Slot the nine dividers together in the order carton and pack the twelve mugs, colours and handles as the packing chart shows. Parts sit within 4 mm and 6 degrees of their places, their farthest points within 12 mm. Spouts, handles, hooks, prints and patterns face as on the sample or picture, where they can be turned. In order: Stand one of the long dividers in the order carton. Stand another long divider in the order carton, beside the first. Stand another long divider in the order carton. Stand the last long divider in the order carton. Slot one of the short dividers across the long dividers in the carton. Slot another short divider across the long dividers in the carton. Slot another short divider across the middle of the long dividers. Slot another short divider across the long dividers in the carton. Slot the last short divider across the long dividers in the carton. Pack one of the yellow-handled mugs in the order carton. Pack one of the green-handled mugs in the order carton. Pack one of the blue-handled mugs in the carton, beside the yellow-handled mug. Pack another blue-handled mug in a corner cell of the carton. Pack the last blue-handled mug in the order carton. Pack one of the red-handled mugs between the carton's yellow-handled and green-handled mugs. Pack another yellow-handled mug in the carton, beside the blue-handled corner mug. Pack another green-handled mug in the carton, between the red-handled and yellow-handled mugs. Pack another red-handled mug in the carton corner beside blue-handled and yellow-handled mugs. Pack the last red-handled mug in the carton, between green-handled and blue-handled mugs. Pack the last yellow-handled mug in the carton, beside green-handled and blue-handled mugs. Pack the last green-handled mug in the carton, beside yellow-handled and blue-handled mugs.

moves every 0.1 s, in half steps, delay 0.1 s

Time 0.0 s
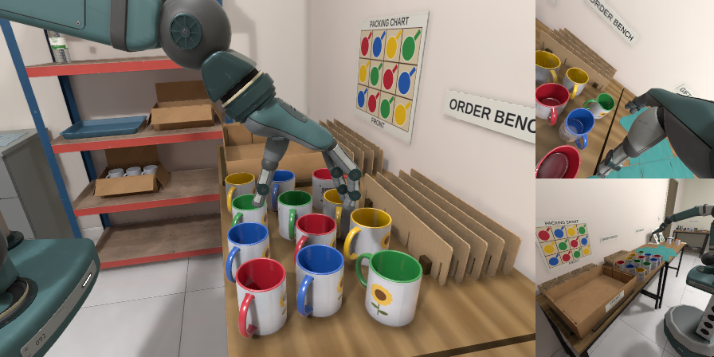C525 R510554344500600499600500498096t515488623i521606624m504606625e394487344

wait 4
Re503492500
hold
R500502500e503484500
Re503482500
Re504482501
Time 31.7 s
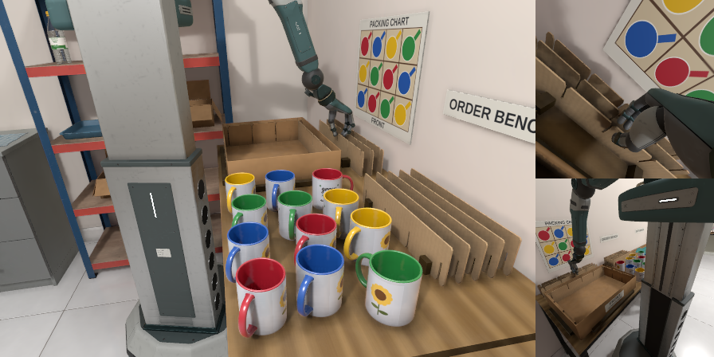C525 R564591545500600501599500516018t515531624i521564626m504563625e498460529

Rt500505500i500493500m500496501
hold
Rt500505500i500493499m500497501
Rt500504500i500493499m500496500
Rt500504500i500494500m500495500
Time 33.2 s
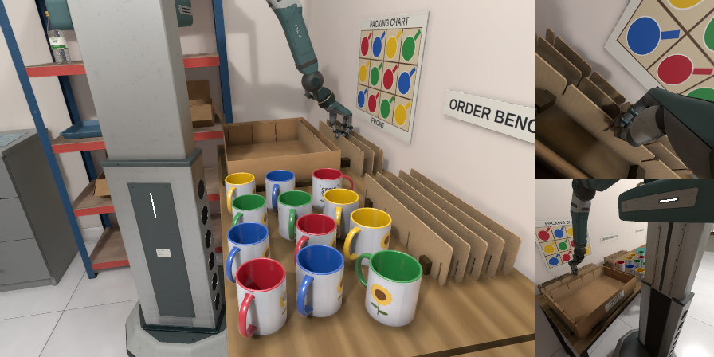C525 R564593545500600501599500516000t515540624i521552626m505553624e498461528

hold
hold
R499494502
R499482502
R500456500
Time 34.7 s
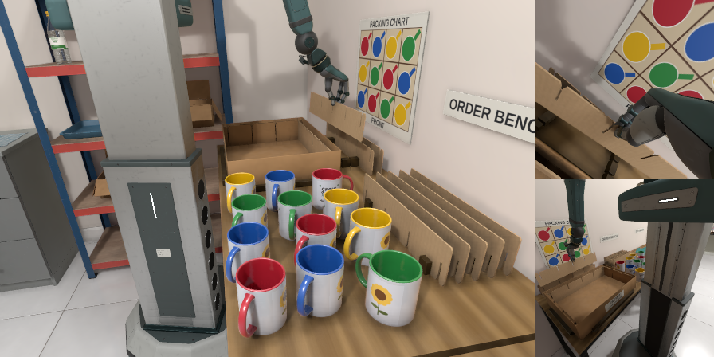C525 R557562543501600501599499517000t515540624i521551626m505553624e496428528

R389502485501500498500t506534481m499489493
R388504484500500497500
R390502483
R400502483501500498500
R414502486t507534481m503490495
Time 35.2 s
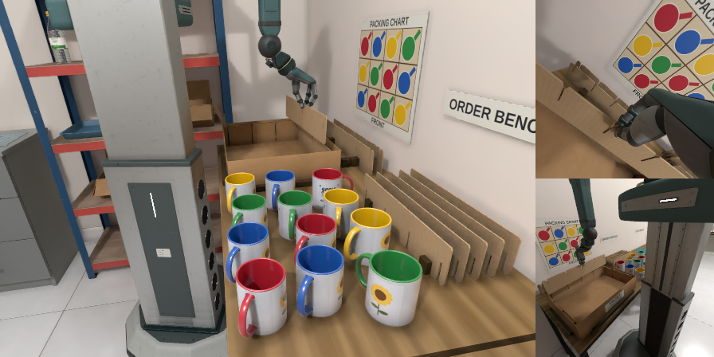C525 R527562539503600502599496517000t514540624i521551626m502553624e495422528

R443502490500500500500
R471502496
R488502499
Rm500488494
hold
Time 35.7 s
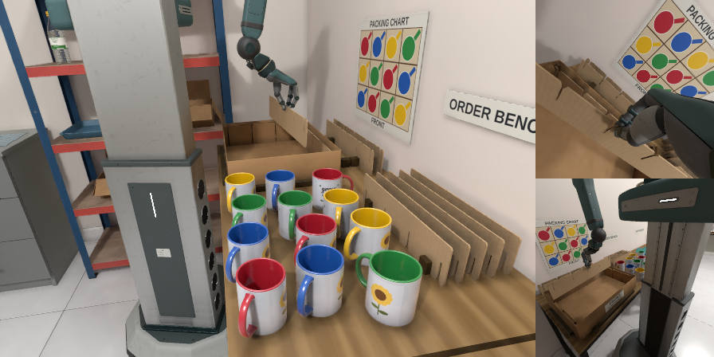C525 R514562536504600502599495517000t515541624i521551626m505553624e495424529

hold
R501496498504504498500
R502492494507508498500
R500490493508510496500
R502490494508510496500
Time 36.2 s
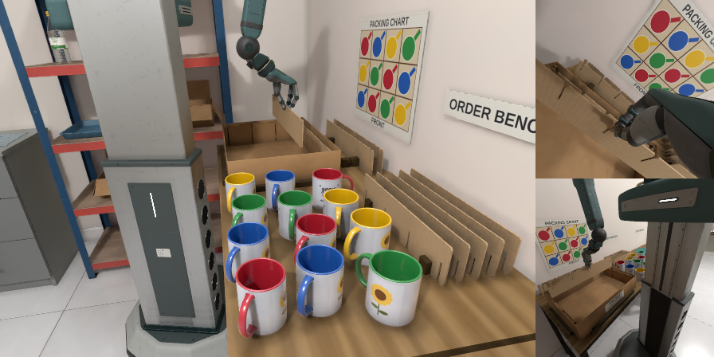C525 R514562536505600504599494513000t515540624i521551626m502553624e495423528

R501494496
hold
hold
R500504503498496499500
R499510504497494498500
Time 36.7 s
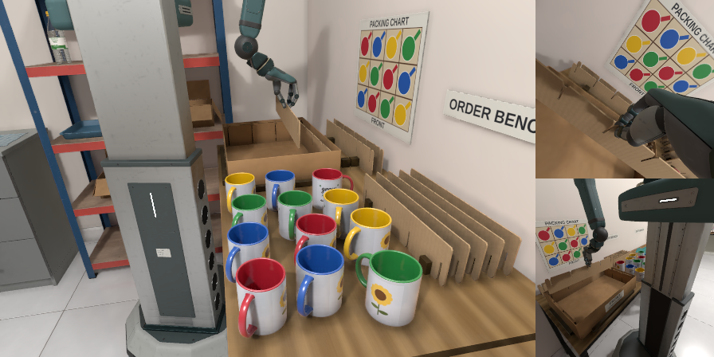C525 R514560535507599507599492509000t515540624i521551626m502553624e495423527

hold
R500502503498498499500
hold
R500500500
R500502500
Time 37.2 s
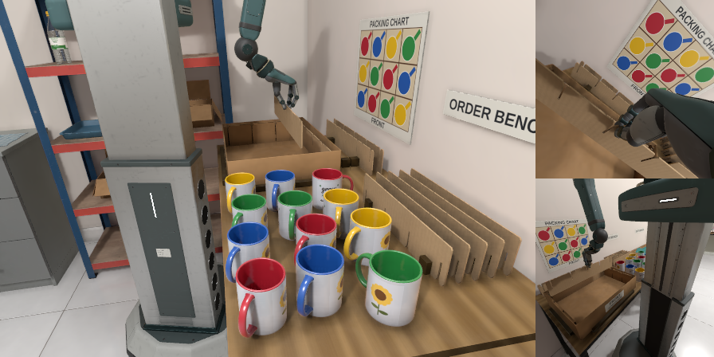C525 R514562536508599506599491512000t515540624i521551626m502553624e496425528

R500510500t506534482m503488493
R500516500499498502500
R500518500
R500518500
R500524500
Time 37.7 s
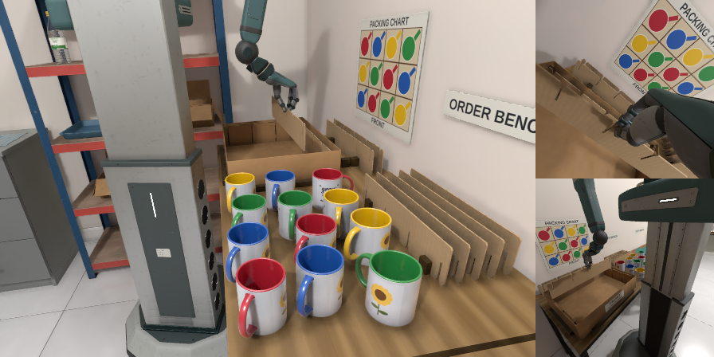C525 R514565536508600505599492513000t515540624i521551626m508553624e496428528

R500532500
R500532500
R499526502
R496524502497498500500t505535480i497475486m497490495
R496524505496494502500
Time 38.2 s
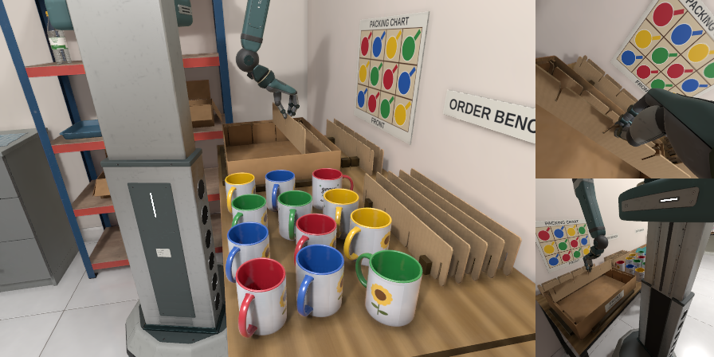C525 R514570536509599505599491513000t515541624i521551626m508553624e498434528

hold
hold
hold
R496516502
R497506500
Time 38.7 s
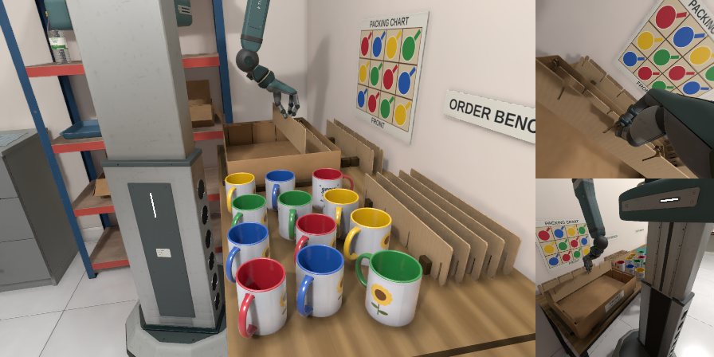C525 R514570536509600504598491515000t514542623i521552626m504554624e497434529

R499488502
R499470502
R497466500
R498474499
R500488500
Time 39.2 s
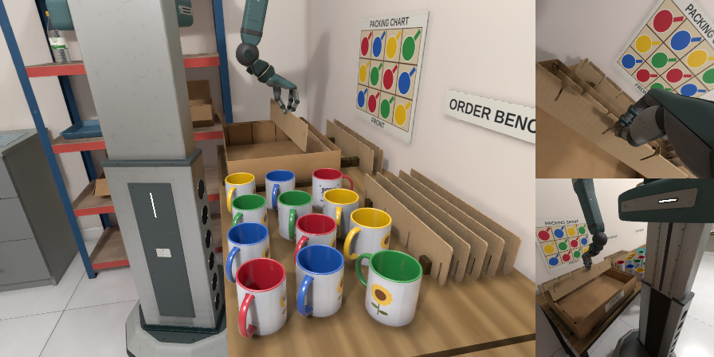C525 R514564536508600504598492515000t514541623i521552626m504554625e496427529

hold
hold
R500492497504504495500
R499486494508508493500
R498484493509510492500
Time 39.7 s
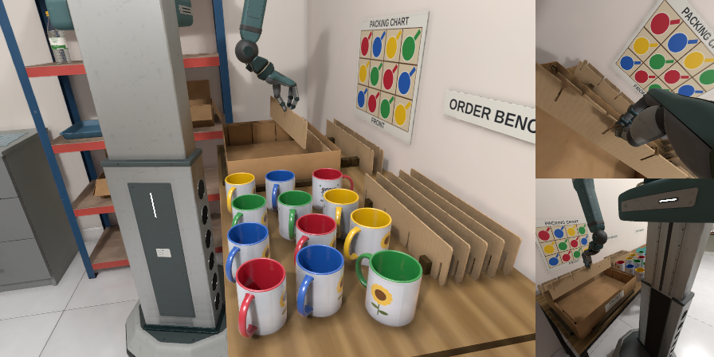C525 R514562536510599505599490513000t514541623i521552626m504554625e496426528

R499486494508508493500
R500492497505506496500
hold
hold
R502494494
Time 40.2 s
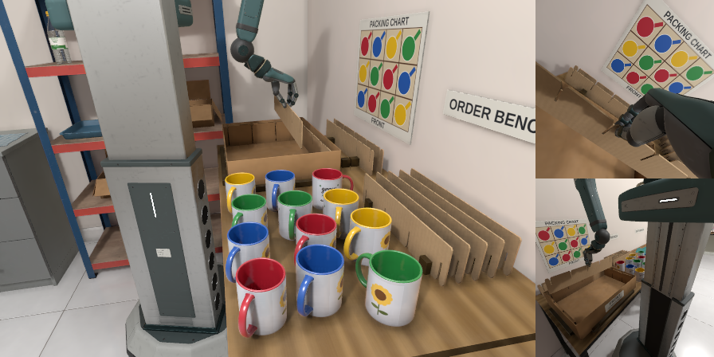C525 R514560535514599510599485507000t514541623i521552626m504554625e496426527

R505488486498502499500
R515490466498508499500
R522496447498512499500
R528500429496516499500
R529500414496518499500
